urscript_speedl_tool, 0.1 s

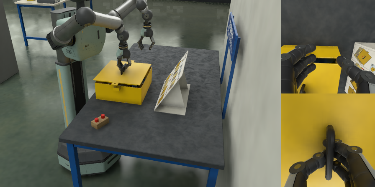R -105 740 1648, 0 100 6, -99 0 13, 0, tips 0 -3 141, 23 -1 144, 0 7 147, -23 -3 144. L 50 669 1869, 0 100 -1, 96 0 -28, 41, tips 0 26 145, 23 -33 146, 0 -32 147, -23 -33 147. Base. Camera 912, 0 49 87, 100 -1 0

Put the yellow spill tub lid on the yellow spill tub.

speedl(in_tool([-0.023, -0.020, 0.021, 0.00, 0.00, 0.00]), a=5) # right
rq_move(255) # right
set_thumb([0.000, 0.000, 0.000]) # right
set_index([0.000, 0.000, 0.000]) # right
set_middle([0.000, 0.000, 0.000]) # right
set_ring([0.000, 0.000, 0.000]) # right
speedl(in_tool([0.000, 0.000, 0.000, 0.00, 0.00, 0.00]), a=5) # left
rq_move(172) # left
set_thumb([0.000, 0.000, 0.000]) # left
set_index([0.000, 0.000, 0.000]) # left
set_middle([0.000, 0.000, 0.000]) # left
set_ring([0.000, 0.000, 0.000]) # left
set_base([0.000, 0.000, 0.00])
